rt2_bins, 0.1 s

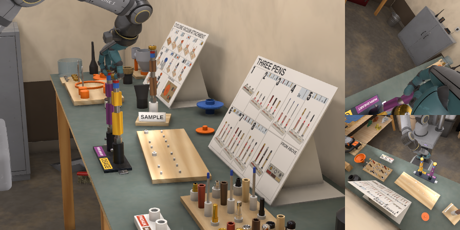R 448 191 1020, 1 0 -100, -34 94 0, 23, tips 13 14 91, 14 64 91, 5 37 63. Base. Camera 163 -1246 1339, 29 92 -28, 95 -30 -1

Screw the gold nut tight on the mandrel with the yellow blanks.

0 129 128 128 128 128 128 183 128 128 128 128 128 128 128 128 128 128 128 128
